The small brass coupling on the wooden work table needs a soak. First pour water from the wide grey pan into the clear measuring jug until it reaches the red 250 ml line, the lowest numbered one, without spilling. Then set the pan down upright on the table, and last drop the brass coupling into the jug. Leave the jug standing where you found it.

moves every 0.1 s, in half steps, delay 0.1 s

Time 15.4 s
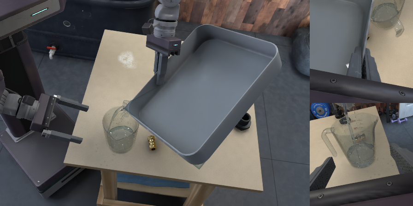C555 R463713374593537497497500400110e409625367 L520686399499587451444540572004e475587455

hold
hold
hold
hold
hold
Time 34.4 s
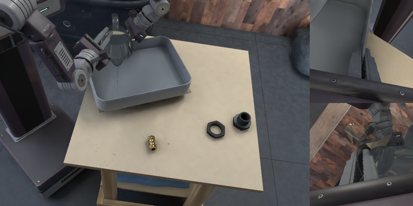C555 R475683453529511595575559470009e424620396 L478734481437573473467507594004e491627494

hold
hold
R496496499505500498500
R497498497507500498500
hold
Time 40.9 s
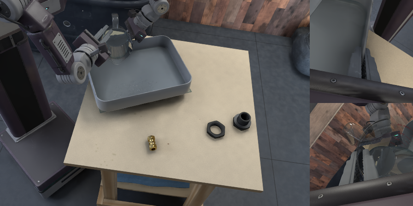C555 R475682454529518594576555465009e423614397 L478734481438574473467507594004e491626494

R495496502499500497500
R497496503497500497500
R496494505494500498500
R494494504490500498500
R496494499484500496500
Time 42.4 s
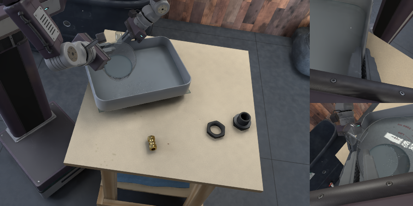C555 R480683428538560570572528437009e415592393 L478734481437573473467507594004e491627494

R511504425475506497500
R510508427475508499500
R510510427475508499500
R509514429475506499500
R509520431475506499500
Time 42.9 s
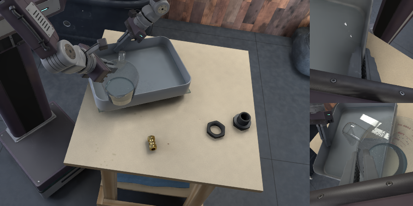C555 R483686409541575552568513428009e412590390 L478734481436572473467507594004e491628494

R507530434475508499500
R506536438475508499500
R505546446478508501500
R503556456482508502500
R502562465487506500500
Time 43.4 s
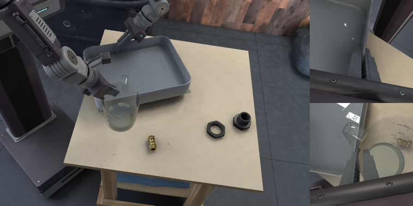C555 R486696394543583535563499423009e413593389 L478734481436572473467507594004e491627494

R499562474490504498500
R496558482494504500500
R496554488
R496544494498502499500
R497534497
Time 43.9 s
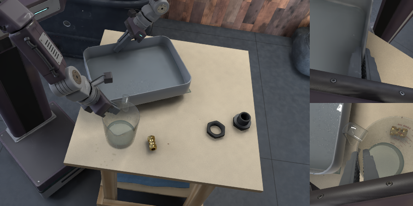C555 R486713389544585529561496421009e418605386 L478734481437573473467507594004e491627494

R496524499
R496516500
R496508499
R496502499
R496498500
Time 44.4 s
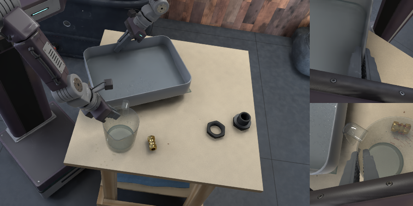C555 R486719388544585528560495420009e419611386 L478734481437573473467507594004e491627494

hold
hold
R496496499
R496496499
hold
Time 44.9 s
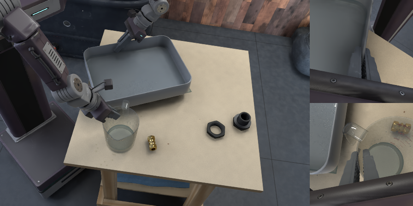C555 R486719388544585528561495421009e419611386 L478734481438574473467507594004e491627494

hold
R497500501498500499524
hold
R496500500
R496500499500500500500
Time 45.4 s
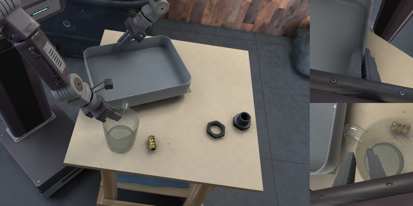C555 R487719389544586527560494421033e419612386 L478734481438574473467507594004e491626494

R496498499
R496490500
R496480500
R494464500
R492448499
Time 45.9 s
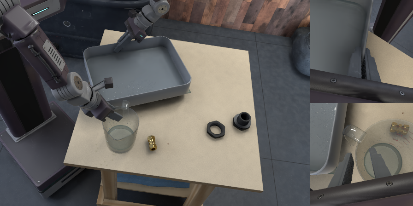C555 R487716388544586527560494420033e418608386 L478734481438574473467507594004e491627494

R490438498501502498500
R488438498501504496500
R483448494505508491500
R476460489507514486527
R471474487509518482500
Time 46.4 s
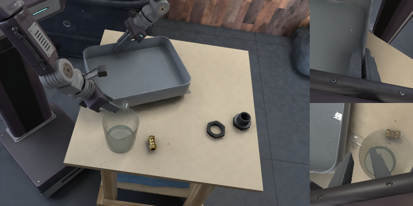C555 R484702387551582526555493416033e413595386 L478734481437573473467507594004e491627494

R468484484510522480500
R466492483510524478500
R466496481509524476500
R469502480509524476500
R469508480509524476500
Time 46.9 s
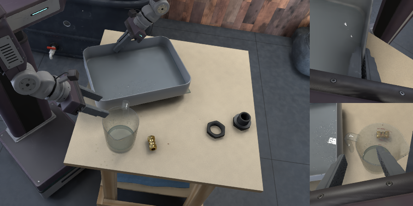C555 R476700383569569521536492407060e409593381 L478734481436572473467507594004e491628494

R467516479509524476500
R465520479509526476500
R465526479509526476500
R465532480509524476500
R466534481508522477500
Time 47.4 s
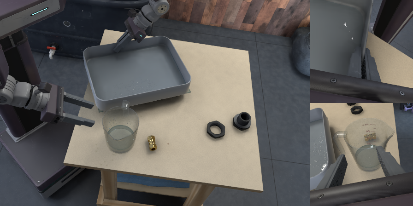C555 R467706377587549507510495401060e409610371 L478734481436572473467507594004e491628494

R470532483508522479500
R475526487508516484500
R480516490504510489500
R489506496502506494500
hold
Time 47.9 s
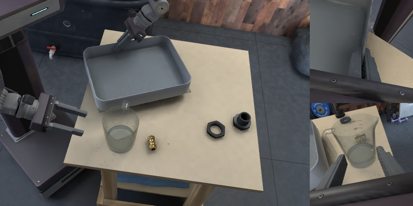C555 R462712373593537497497500400060e408625367 L478734481437572473467507594004e491628494

hold
hold
hold
hold
R498500499
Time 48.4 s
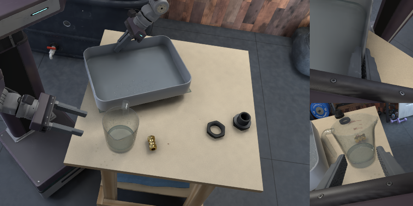C555 R462712374593538497497500400060e409625367 L478734481437573473467507594004e491627494

hold
hold
hold
R496498499
hold
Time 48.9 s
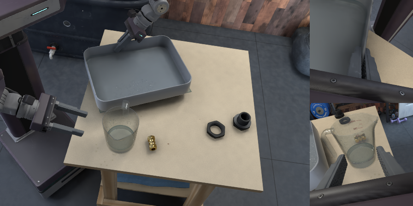C555 R463713374593538497497500400060e409625367 L478734481438574473467507594004e491627494

hold
L500500500
L502504501498500493500
L500506500500500496500
L498506499500500500500
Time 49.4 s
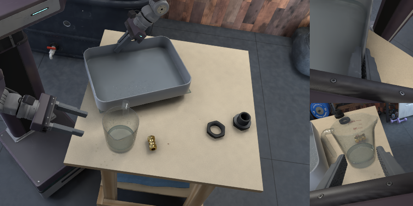C555 R463713374593538497497500400060e409625367 L478735481438574474467505594004e492628493

L496506500499500502500
L497508501500500500500
L500506500501500496500
L500502500500500494500
hold
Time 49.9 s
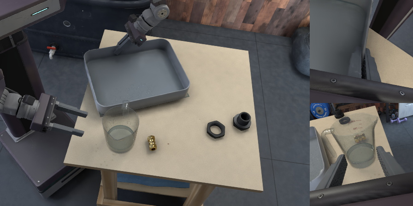C555 R463713374593538497497500400060e409625367 L478738481436574477467501594004e492631492

L498496499496500499500
hold
hold
hold
L500496500
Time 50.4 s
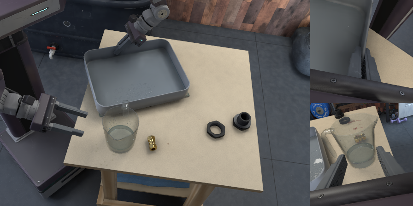C555 R463713374593538497497500400060e409625367 L478738481436573478467500594004e492631492

L498498499500500500536
hold
hold
hold
hold
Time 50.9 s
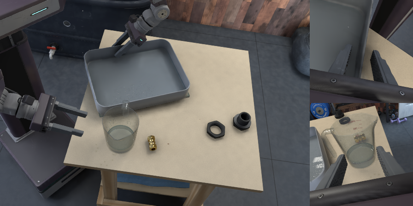C555 R463713373593538497497500400060e409625367 L478738481435573478467500594040e492632492

hold
L497496501
L497488501
L501474503
L506456502
